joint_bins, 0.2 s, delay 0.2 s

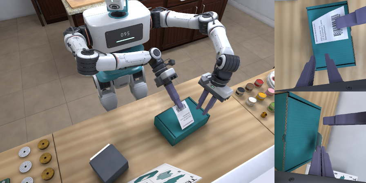R joints 103 2 -103 101 -136 80 10, 554 93 156, 82 13 -56, 55 9 83, 0. L joints 107 26 -108 57 -64 84 -53, 605 187 135, 3 -17 -98, -99 -15 0, 27. Torso joints 341. Base. Camera 933 -283 826, -60 27 -75, 41 91 -1

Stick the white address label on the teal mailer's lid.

123 127 123 132 121 131 136 0 126 122 129 123 128 128 128 55 128 128 128 128
